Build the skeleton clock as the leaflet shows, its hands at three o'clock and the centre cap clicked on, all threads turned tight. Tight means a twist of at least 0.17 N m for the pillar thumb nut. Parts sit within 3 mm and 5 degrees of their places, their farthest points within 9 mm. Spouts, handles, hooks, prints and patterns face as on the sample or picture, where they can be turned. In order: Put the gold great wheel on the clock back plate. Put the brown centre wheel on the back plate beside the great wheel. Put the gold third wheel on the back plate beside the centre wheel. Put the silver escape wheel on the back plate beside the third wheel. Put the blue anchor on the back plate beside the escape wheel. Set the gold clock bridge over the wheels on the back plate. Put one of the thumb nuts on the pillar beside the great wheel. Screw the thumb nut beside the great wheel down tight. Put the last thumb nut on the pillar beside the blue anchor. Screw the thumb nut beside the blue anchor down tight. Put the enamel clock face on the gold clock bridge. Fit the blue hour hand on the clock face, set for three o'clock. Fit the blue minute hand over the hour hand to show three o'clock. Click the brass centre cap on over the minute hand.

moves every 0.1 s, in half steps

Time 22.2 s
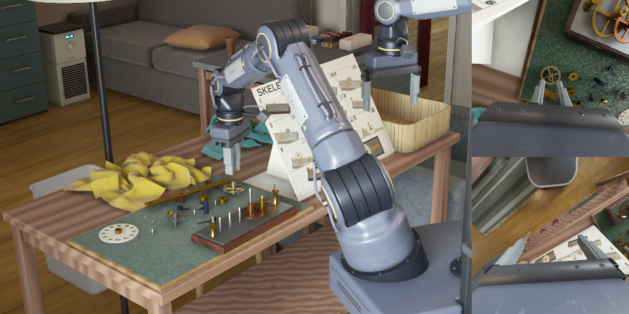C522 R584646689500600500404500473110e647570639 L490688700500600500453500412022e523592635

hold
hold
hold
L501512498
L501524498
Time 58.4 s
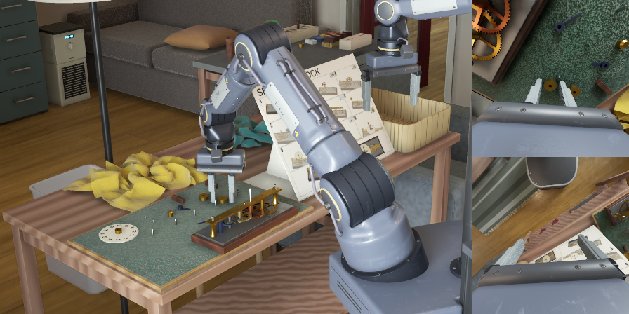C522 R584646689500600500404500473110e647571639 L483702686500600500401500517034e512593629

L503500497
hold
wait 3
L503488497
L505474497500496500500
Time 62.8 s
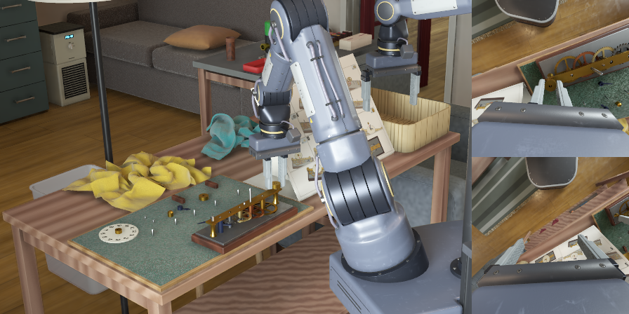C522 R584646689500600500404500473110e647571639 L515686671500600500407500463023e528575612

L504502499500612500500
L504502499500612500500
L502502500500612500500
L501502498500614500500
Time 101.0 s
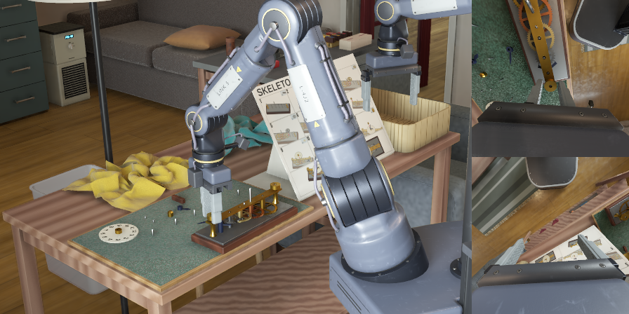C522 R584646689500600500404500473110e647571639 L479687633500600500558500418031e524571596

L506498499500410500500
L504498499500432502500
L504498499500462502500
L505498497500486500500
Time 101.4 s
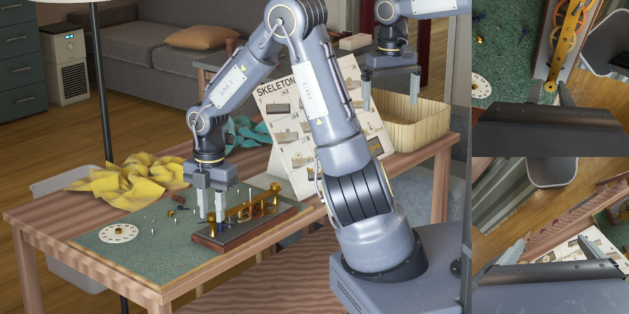C522 R584646689500600500404500473110e647571639 L479687633500600500585500448031e526571599

hold
L503498497500500500469
hold
hold
hold
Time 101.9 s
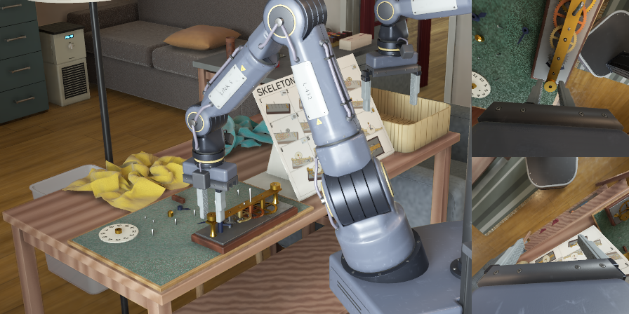C522 R584646689500600500404500473110e647571639 L479687633500600500586500449031e526571599

hold
hold
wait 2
L503498497500524502500
L503498497500552502500
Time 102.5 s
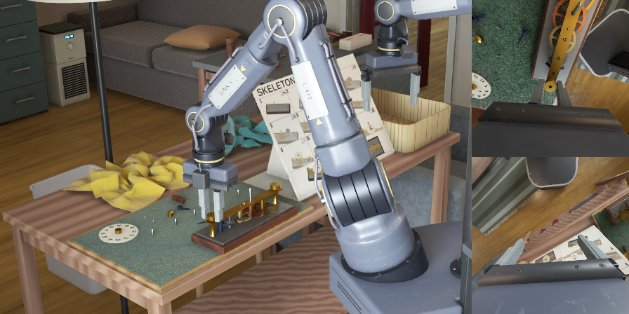C522 R584646689500600500404500473110e647571639 L479687633500600500583500444023e526571599

L503498497500580500500
L503500497500598500500
L503500497500606502500
L504500499500608502500
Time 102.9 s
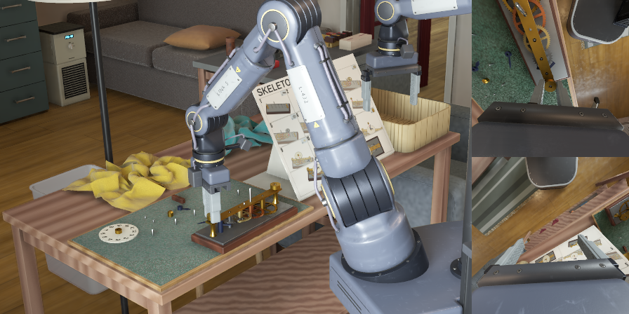C522 R584646689500600500404500473110e647571639 L479687633500600500532500405023e523571595

L504500499500610500500
L504500499500612500500
L504500499500608502500
L504500499500606500500
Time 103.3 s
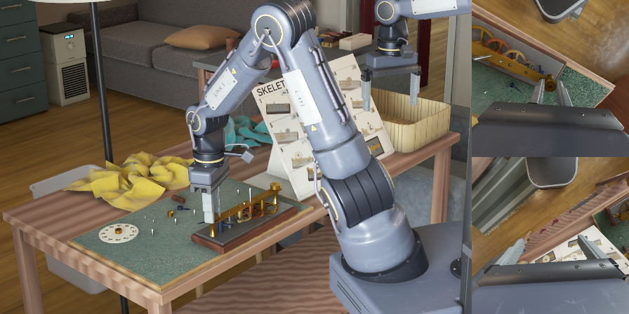C522 R584646689500600500404500473110e647571639 L479687632500600500456500410023e520572591

L504500499500608500500
L504500499500612500500
L504500499500610500500
L504500499500610500500
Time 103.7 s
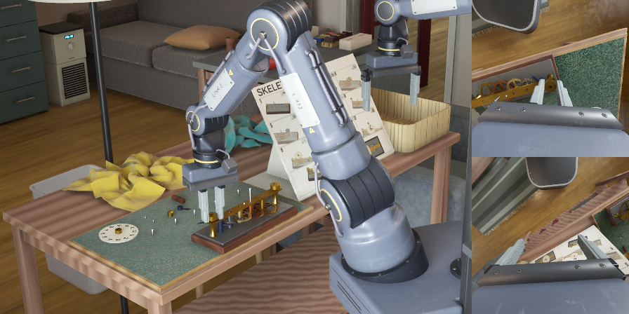C522 R584646689500600500404500473110e647571639 L479687632500600500406500466023e519572589

L504500499500608500500
L504500499500608500500
L504500499500610500500
L504500499500608500500
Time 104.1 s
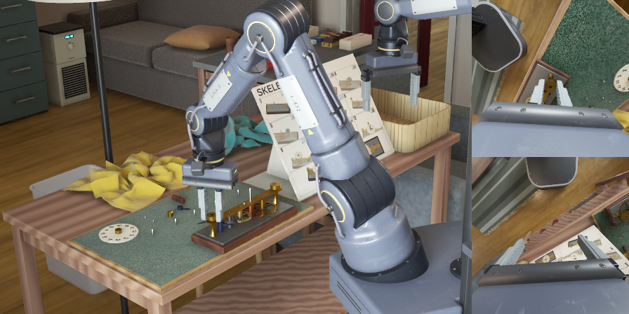C522 R584646689500600500404500473110e647571639 L479687632500600500405500532023e517573587

L504500499500612500500
L504500499500608500500
L504500499500608500500
L504500499500608500500
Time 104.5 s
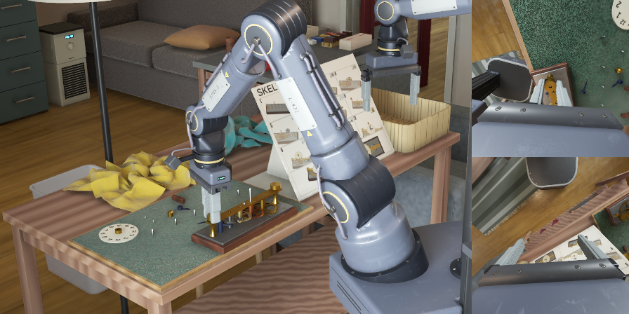C522 R584646689500600500404500473110e647571639 L479687632500600500464500593023e516573586

L504500499500612500500
L504500499500606500500
L504500499500590500500
L504500499500570500510
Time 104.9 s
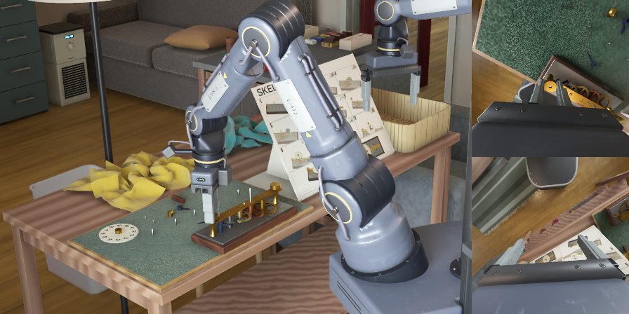C522 R584646689500600500404500473110e647571639 L479687633500600500535500593023e515574584

L504500499500540500508
hold
hold
L504500499500500500500
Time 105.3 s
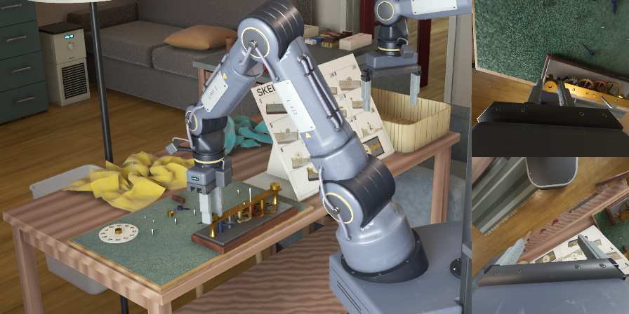C522 R584646689500600500404500473110e647571639 L479687633500600500551500586031e515574584

L503500497
L503500497500496500500
L503500497500476500500
L504500499500450502500
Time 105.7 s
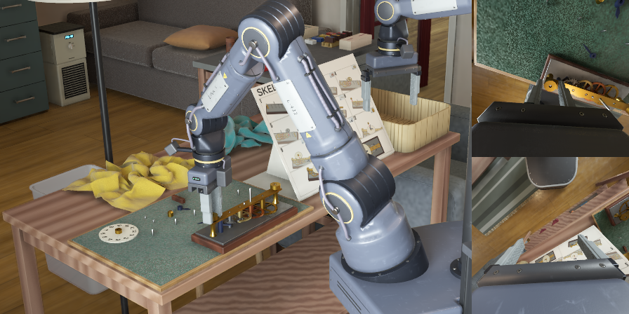C522 R584646689500600500404500473110e647571639 L479687632500600500542500591031e515574584

L502500500500422502500
L504500499500402500500
L503500497500390500500
L503500497500390500500
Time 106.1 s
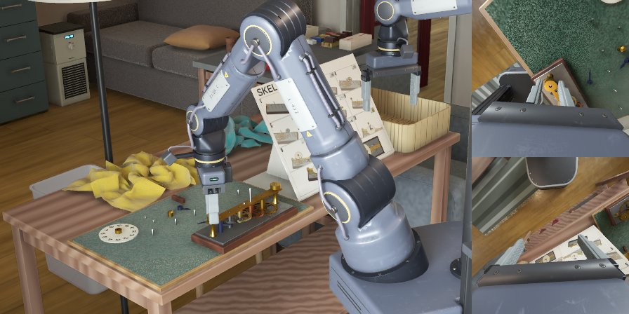C522 R584646689500600500404500473110e647571639 L479687632500600500475500597031e516573585

L502500500500392500500
L502500500500390500500e496504534
L504500499500390500500
L504500499500390500500
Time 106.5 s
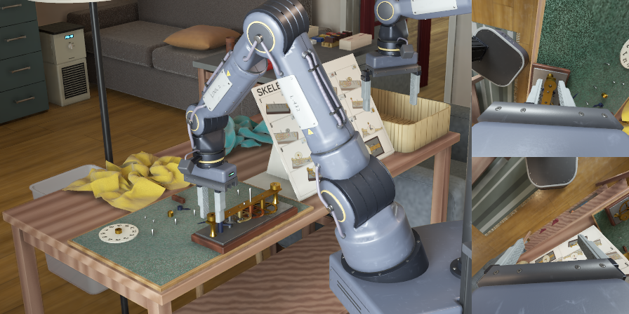C522 R584646689500600500404500473110e647571639 L479687633500600500414500552031e517573587

L503500497500390500500
L503500497500390500500
L503500497500392500500
L504500499500390500500
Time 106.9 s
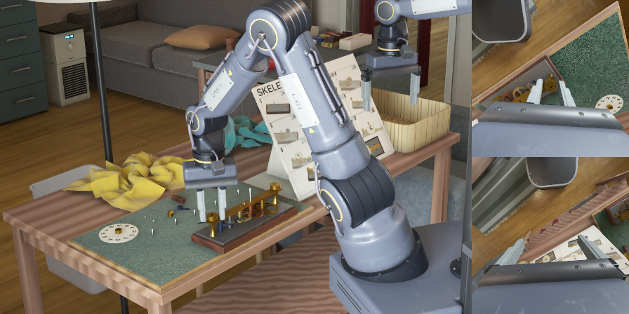C522 R584646689500600500404500473110e647571639 L479687632500600500403500477031e518572589

L504500499500392500500
L504500499500390500500
L503498497500392500500
L503498497500390500500
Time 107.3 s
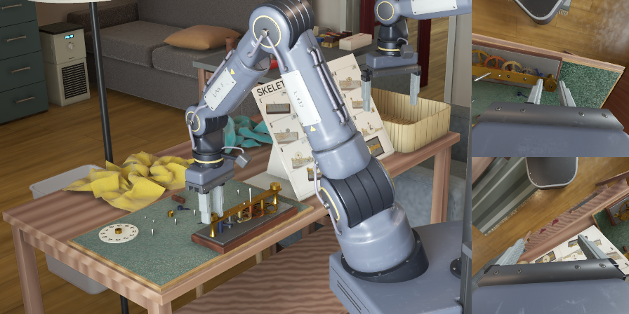C522 R584646689500600500404500473110e647571639 L479687632500600500448500415031e520572591

L504498499500392500500
L504500499500392502500
L504498499500388502500
L505498497500390500500
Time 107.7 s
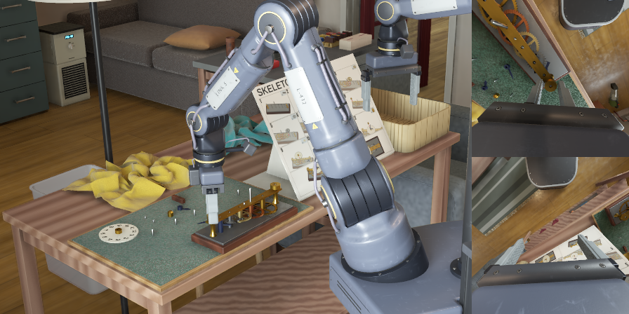C522 R584646689500600500404500473110e647571639 L479687633500600500522500403031e522571593

L503498497500392500500
L503498497500396500500e510506551
L503498497500410500500
L504498499500432500500
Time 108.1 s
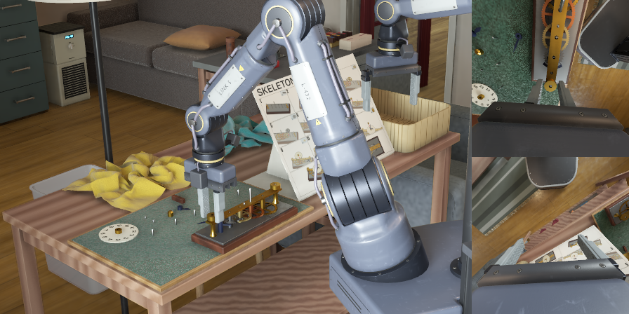C522 R584646689500600500404500473110e647570639 L479687633500600500579500439031e525571598

L503500497500460500500
hold
L505498497
L506498499500502502469
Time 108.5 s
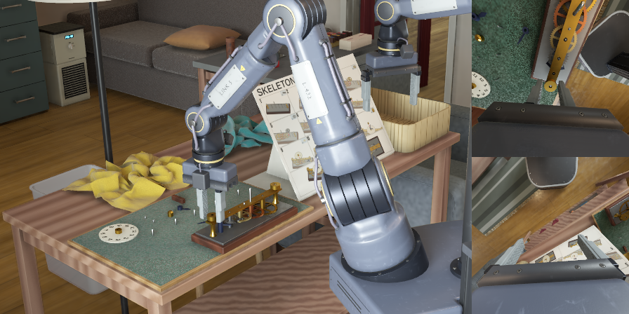C522 R584646689500600500404500473110e647571639 L479687633500600500586500449031e526571599

hold
L503498497
hold
hold
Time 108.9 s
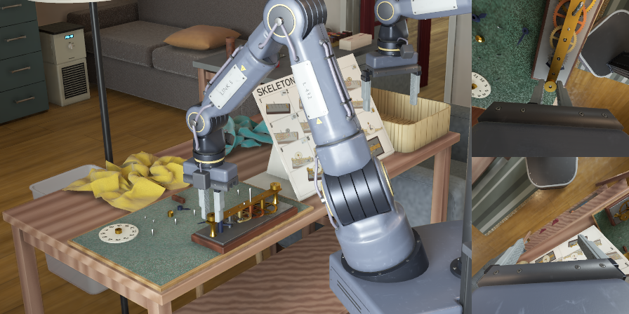C522 R584646689500600500404500473110e647571639 L479687633500600500585500448023e526571599

hold
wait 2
L503498497500524500500
L503498497500552500500
L503498497500580500500
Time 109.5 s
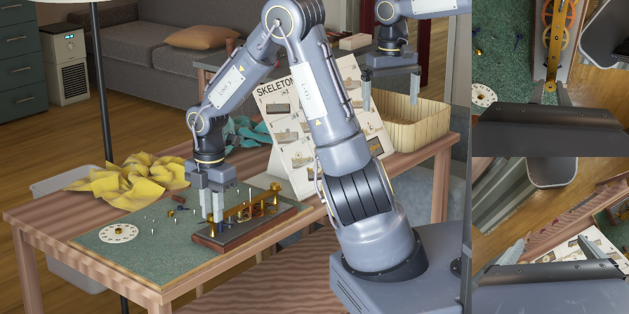C522 R584646689500600500404500473110e647571639 L479687633500600500571500430023e525571598

L503498497500596500500
L503498497500608500500
L503498497500610500500
L503498497500608502500
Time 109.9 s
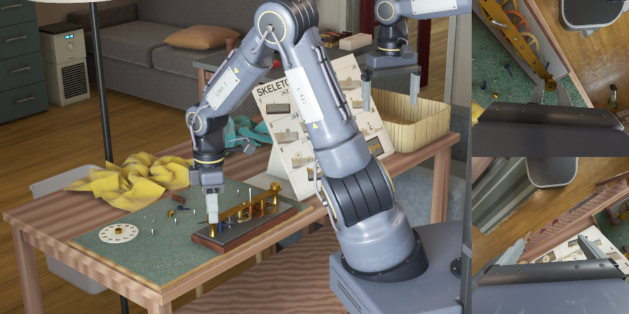C522 R584646689500600500404500473110e647571639 L479687632500600500503500400023e522571593

L501498498500610502500
L502498500500608502500
L502498500500610502500
L502498500500612502500
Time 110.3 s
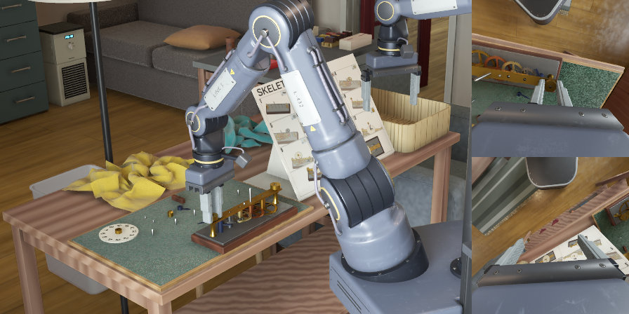C522 R584646689500600500404500473110e647571639 L479687632500600500440500420023e520572590

L502498500500608502500
L502498500500608502500
L502498500500610502500
L504498499500608502500
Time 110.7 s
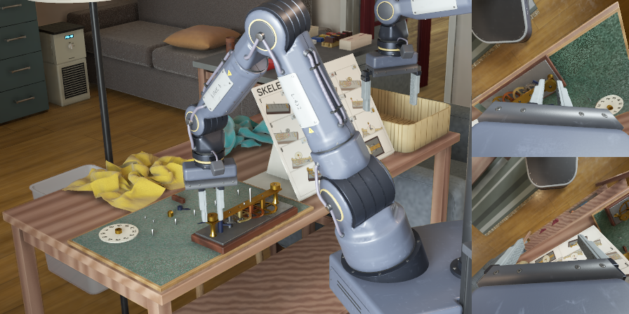C522 R584646689500600500404500473110e647571639 L479687632500600500400500495023e518572588

L504498499500608502500
L504498499500610502500
L504498499500608502500
L504498499500610502500
